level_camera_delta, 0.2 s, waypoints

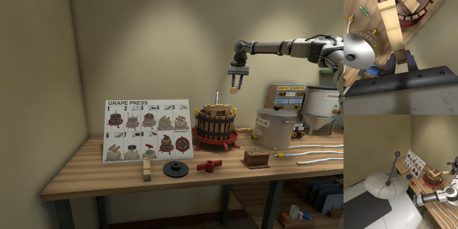R 392 87 972, -3 100 2, -87 -3 50, 27. Base. Camera 407, 0 26 97, 100 -1 0

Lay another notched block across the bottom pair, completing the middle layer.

R465482487499545499473 B500500500
